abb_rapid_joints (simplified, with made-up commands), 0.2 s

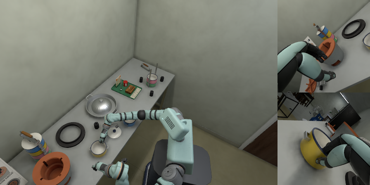R joints 69 24 -28 63 108 -75 -31, 640 0 42, 7 33 -94, 19 92 34, 1, tips 13 32 105, 18 45 106, 3 46 105. L joints 66 65 5 115 118 -136 81, 523 301 322, 18 -3 -98, -97 16 -18, 37, tips 13 -14 105, 18 -64 106, 3 -64 105. Torso joints 150. Base. Camera 327 609 1312, 7 -70 -71, -98 -19 8
T_ROB_R: MoveAbsJ [68.7,24.0,-28.1,63.3,107.6,-75.4,-31.2], v10, fine, tool0;
T_ROB_R: g_MoveTo 1.1;
T_ROB_R: Set_thumb [12.7,31.8,104.8];
T_ROB_R: Set_index [17.8,45.0,105.7];
T_ROB_R: Set_middle [3.1,46.0,105.3];
T_ROB_L: MoveAbsJ [66.4,64.6,5.2,114.7,118.2,-136.3,81.1], v10, fine, tool0;
T_ROB_L: g_MoveTo 37.0;
T_ROB_L: Set_thumb [12.7,-14.3,105.0];
T_ROB_L: Set_index [17.6,-64.0,105.6];
T_ROB_L: Set_middle [3.0,-63.8,105.4];
Set_torso [150.4];
Set_base [0.0,0.0,0.0];

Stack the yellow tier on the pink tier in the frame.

T_ROB_R: MoveAbsJ [68.6,24.0,-28.0,63.4,107.7,-75.4,-31.2], v10, fine, tool0;
T_ROB_R: g_MoveTo 0.6;
T_ROB_R: Set_thumb [14.7,45.2,99.4];
T_ROB_R: Set_index [17.3,37.4,102.3];
T_ROB_R: Set_middle [4.1,42.5,103.9];
T_ROB_L: g_MoveTo 37.2;
T_ROB_L: Set_thumb [12.8,-14.2,105.0];
Set_base [-0.1,0.2,0.0];
